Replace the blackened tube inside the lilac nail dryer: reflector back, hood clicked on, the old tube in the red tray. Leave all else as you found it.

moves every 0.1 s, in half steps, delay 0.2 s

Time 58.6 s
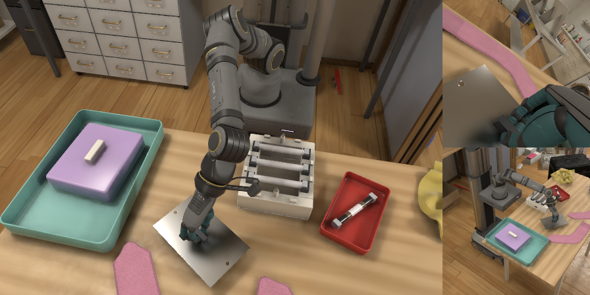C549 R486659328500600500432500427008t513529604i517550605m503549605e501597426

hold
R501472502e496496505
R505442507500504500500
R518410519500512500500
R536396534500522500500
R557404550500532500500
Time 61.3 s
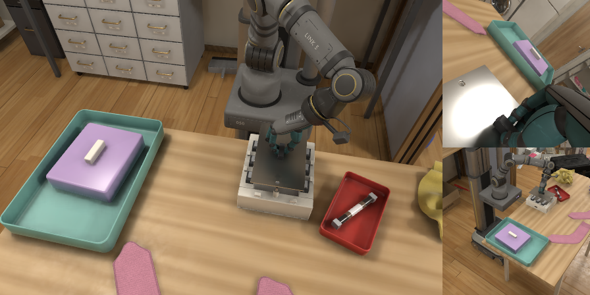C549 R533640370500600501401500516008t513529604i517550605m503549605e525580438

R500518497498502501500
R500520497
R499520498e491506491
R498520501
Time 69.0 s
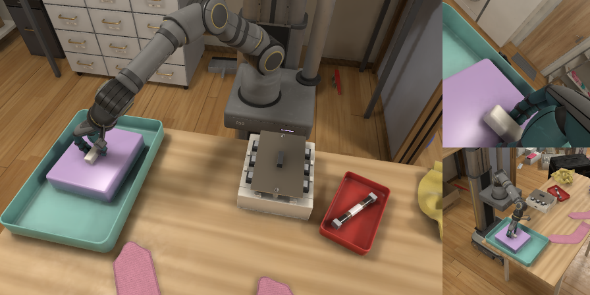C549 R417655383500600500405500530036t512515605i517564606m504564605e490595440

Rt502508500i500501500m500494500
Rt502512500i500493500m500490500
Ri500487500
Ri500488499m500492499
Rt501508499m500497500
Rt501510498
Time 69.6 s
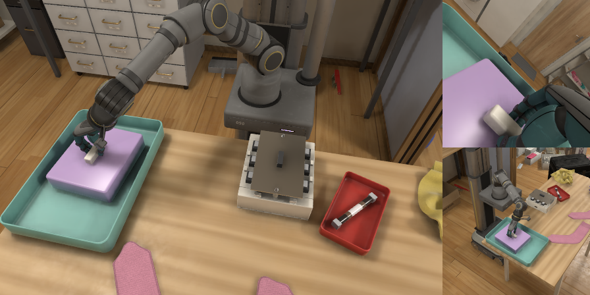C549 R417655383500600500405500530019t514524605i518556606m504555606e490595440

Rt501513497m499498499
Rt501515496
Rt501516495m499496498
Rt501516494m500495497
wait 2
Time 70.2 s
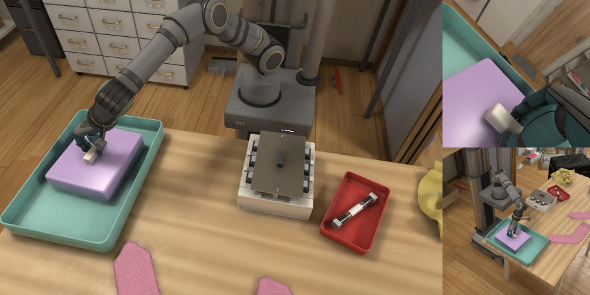C549 R417655383500600500405500530016t514527605i518555606m503555606e490595440

Rt498500500m501497500
Rt498499500m502494500
Rm502492500
R500492500t498502499m502491498
R502478499t498506499
R502462499t499510498m500494497
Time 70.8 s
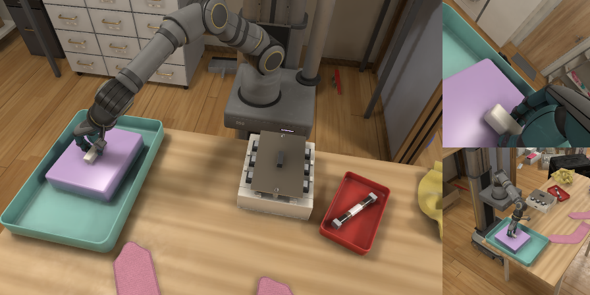C549 R417655383500600500405500530017t513524605i518554605m504553606e490595440

R500452500
R500458500
hold
hold
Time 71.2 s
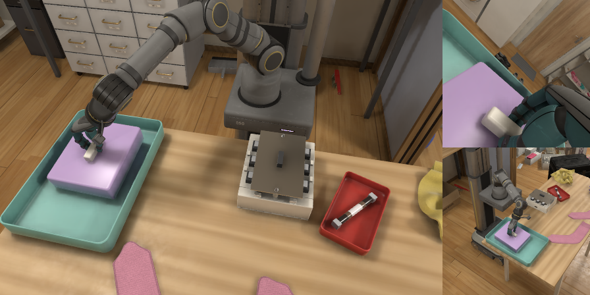C549 R417651383500600500405500530016t512524605i518552605m505552606e490594440

R500494500
hold
hold
R504470499e499498506
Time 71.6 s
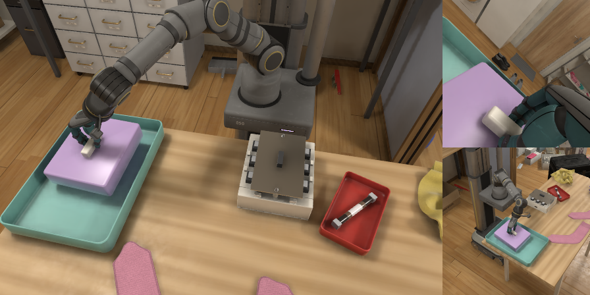C549 R417648383500600500405500530016t512524605i518553605m505552606e491594440

R510440498
R529406497
R554394494
R588402490499498498500
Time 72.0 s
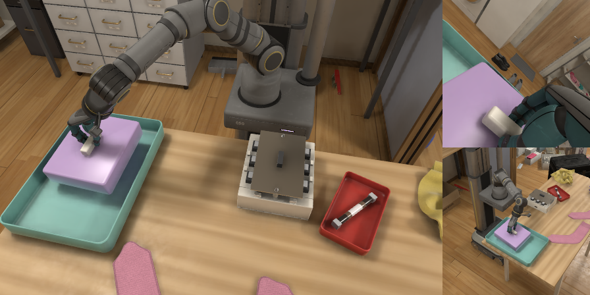C549 R417645383500600500405500530016t512524605i518553605m505552606e491594440

R615424486
R633452485498498497500
R645474484498498497500
R649490484496498498500
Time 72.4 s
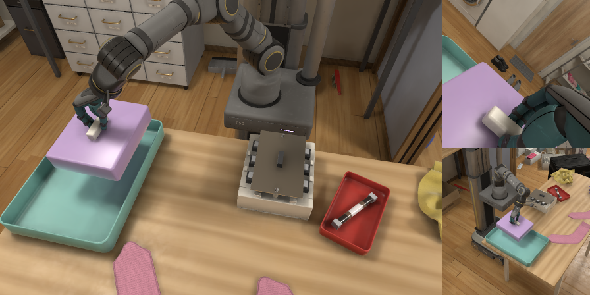C549 R428630382500600499404501529016t512524605i518553605m505553606e497587442

R651496482
R651500482498496497500e560470526
R651500482
R648500485498496497500
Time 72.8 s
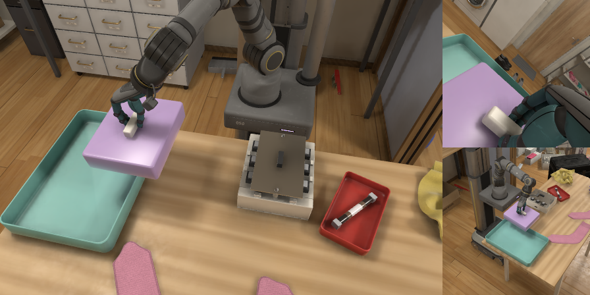C549 R451627379501600497404502528016t512524605i518553605m505553606e509580447

R649500484
R649500484498498497500
R648500482498498497500
R648498482498498497500
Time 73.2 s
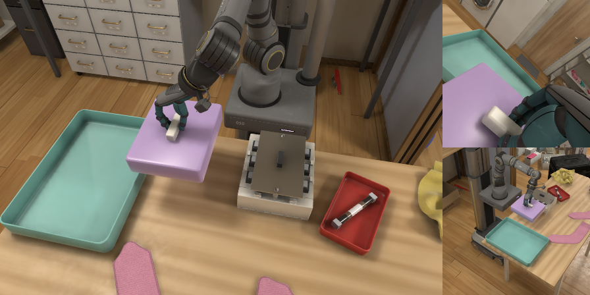C549 R475627377502600496404503526016t512524605i518553605m505552606e518576451

R648498482498496497500
R648498482
R647498483498496497500
R647500483
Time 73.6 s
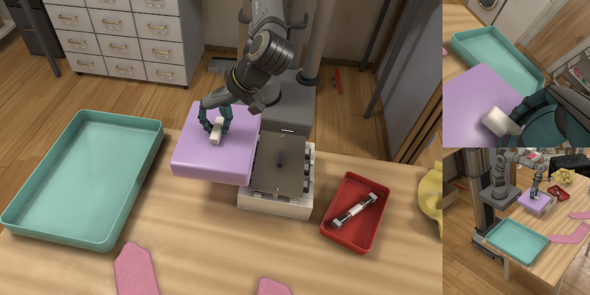C549 R499627374503600494403505525016t512524605i518553605m505552606e523575451

R639502483498498497500e500514458
R613508487e499514460
R579514491e499512467
R545514495499498498500e499508481
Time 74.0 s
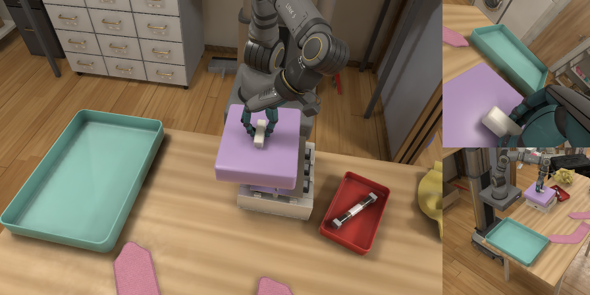C549 R522627371504600493403506523016t512524605i518553605m505552606e525576446

hold
hold
hold
hold
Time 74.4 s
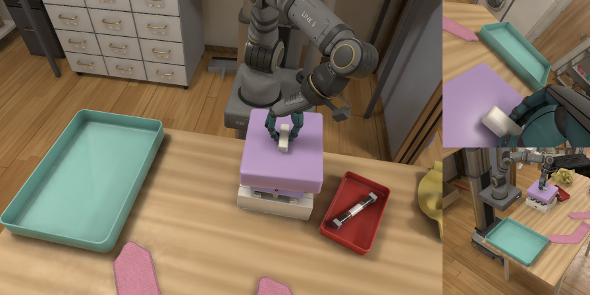C549 R533629370505600493403506522016t512524605i518553605m505552606e525578442

hold
hold
R496498501
hold
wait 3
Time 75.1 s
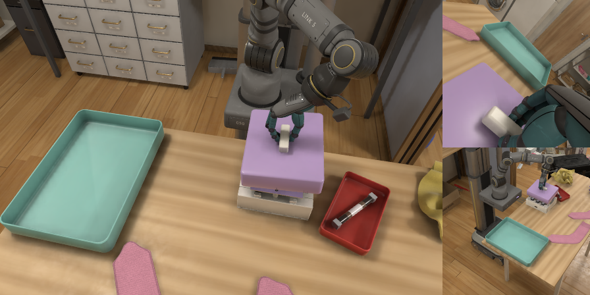C549 R533629370505600493403507522016t512524605i518553605m505552606e525578442

R501512502499502506500
R504524502498504514500
R504538502498504514500
R503544500
R500542500499502506500
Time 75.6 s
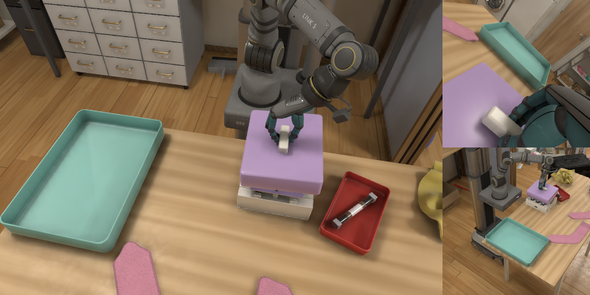C549 R533631370503600492403504523016t512524605i518553605m505552606e525578442

R498538501
R498532501
R498526501
hold
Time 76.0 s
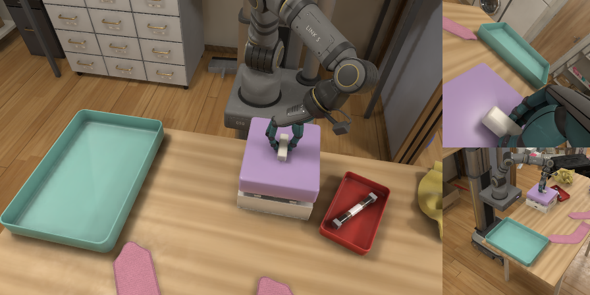C549 R533638370498600491403500524016t512524605i518553605m505552606e525579440

R498508501
hold
hold
hold
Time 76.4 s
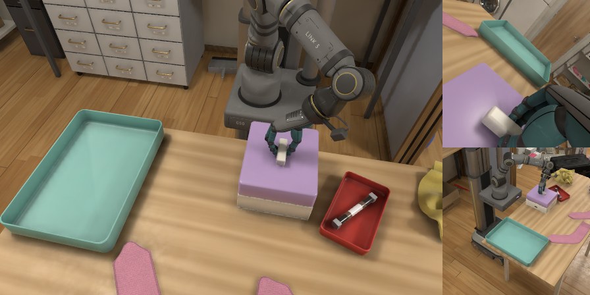C549 R533641370497600491403500524016t512524605i518553605m505552606e525579439

R499504498t501509498i500497499m499497499
R499510498t502516496i500493498m499495498
R499516498t502521493i500490497m499493497
R500522500
R500526500i499491497
R497530500
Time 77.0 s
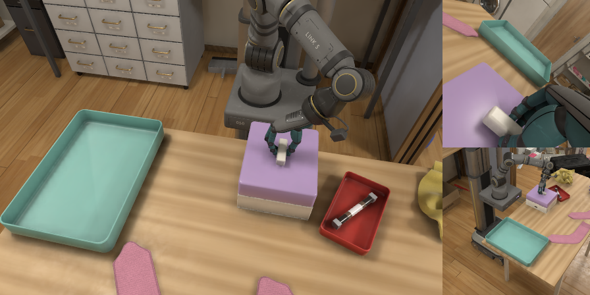C549 R533641370497600491403500524015t512525605i518552605m504552605e525579439

R497530500
R497528500
R497518500
R498508501
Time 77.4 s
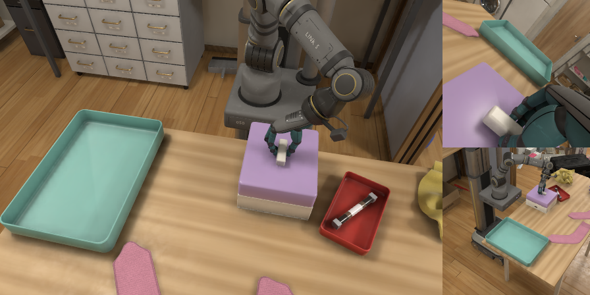C549 R533642370498599490403500524015t512525605i517552605m504552605e525579439

R498500501
R498492501
R498488501
R498488501
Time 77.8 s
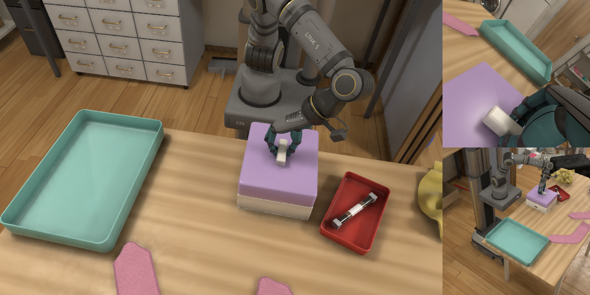C549 R533642370498600491403500524015t512525605i517552605m503552605e525579439

R498488501
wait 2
R498492501t502515496i500493498m500494498
Rt501505499i500497499m500498499
Rt500499500i500501500m500501500
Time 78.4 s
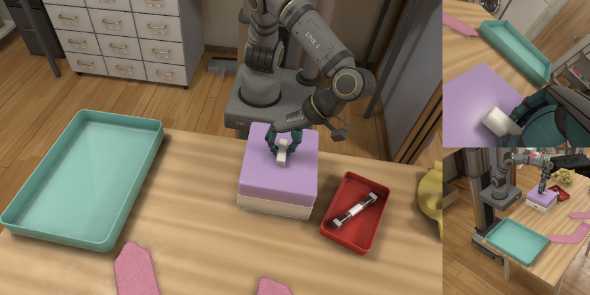C549 R533641370498600492403500524015t512525605i517552605m503553606e525579439

Rt500499500i500501500m500501500
Rt500499500i500502500m500502500
Rt500498500i500502500m500503500
Rt500494499i500506500m500505499
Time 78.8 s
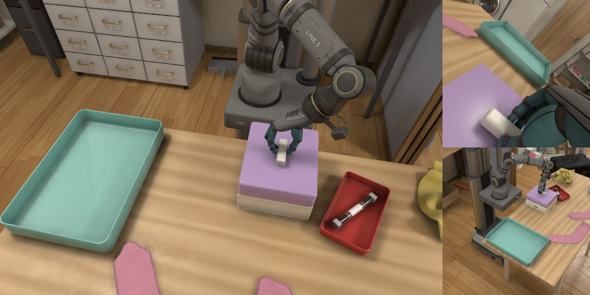C549 R533640370497600491403500524019t512523605i518554605m503555606e525579439

Rt501491499i500510500m500509499
Rt501493499i500507500m500507499
Rt501497500i500504500
hold
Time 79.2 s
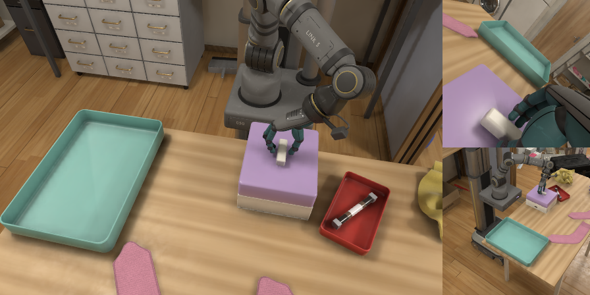C549 R533640370498600491403500524032t512516605i518561605m503561605e525579439

hold
R497496500
R497480500
R498458501
R495432511502500499500
R493414522505500497500
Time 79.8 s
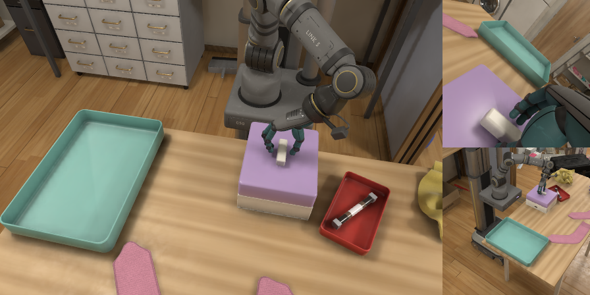C549 R533640370498600491403500524036t513515605i518563605m503564605e525579439

R487408541509500496500
R482414554512500496500
R481430557513500498500
R483448549512500499500
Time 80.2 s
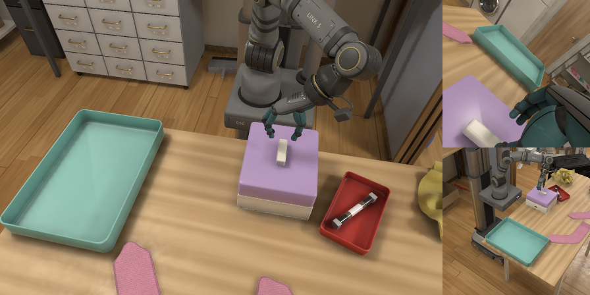C549 R532628373499600493403500524036t513515605i518563605m503564605e527577444

R490468531
hold
hold
hold
